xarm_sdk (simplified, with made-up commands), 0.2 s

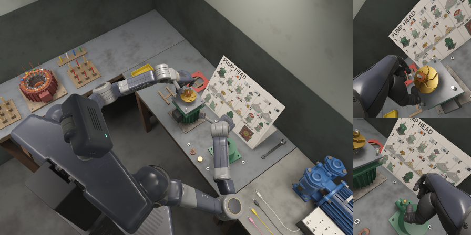R 565 -201 173, 0 21 -98, 100 0 -1, 23, tips 17 20 107, 17 73 108, 6 43 74, -10 41 66, -21 40 59. L 628 41 232, 4 4 -100, -95 32 -3, 21, tips 17 -21 107, 17 -72 108, 6 -43 74, -10 -41 64, -22 -40 58. Base. Camera -111 -495 1466, 40 33 -86, 59 -81 -3
right.set_servo_cartesian([564.7, -201.2, 173.0, -179.7, -11.9, 89.8])
right.set_gripper_position(204)
right.move_thumb(16.6, 20.2, 106.8)
right.move_index(16.7, 73.2, 108.1)
right.move_middle(6.3, 43.3, 73.8)
right.move_ring(-9.9, 40.7, 65.6)
right.move_little(-21.2, 39.5, 59.3)
left.set_servo_cartesian([628.0, 40.6, 231.8, -178.4, 2.9, -108.9])
left.set_gripper_position(189)
left.move_thumb(16.5, -21.4, 106.7)
left.move_index(16.6, -72.2, 107.9)
left.move_middle(6.4, -43.2, 73.9)
left.move_ring(-10.4, -41.2, 64.5)
left.move_little(-21.8, -39.8, 58.3)
base.move(0.0, 0.0, 0.0)

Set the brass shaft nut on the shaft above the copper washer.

right.set_servo_cartesian([564.5, -200.8, 173.3, -179.7, -11.9, 89.8])
right.move_thumb(16.7, 20.0, 106.8)
right.move_index(16.9, 73.6, 108.2)
right.move_middle(6.3, 43.4, 73.5)
right.move_ring(-9.9, 40.7, 65.7)
right.move_little(-21.9, 39.7, 58.9)
left.set_servo_cartesian([628.6, 81.1, 263.1, -178.5, 2.9, -108.9])
left.set_gripper_position(193)
left.move_thumb(16.5, -21.5, 106.7)
left.move_index(16.5, -72.1, 107.9)
left.move_middle(6.4, -43.2, 74.0)
left.move_ring(-10.4, -40.2, 65.5)
left.move_little(-21.0, -39.7, 59.3)
base.move(0.1, 0.0, 0.0)
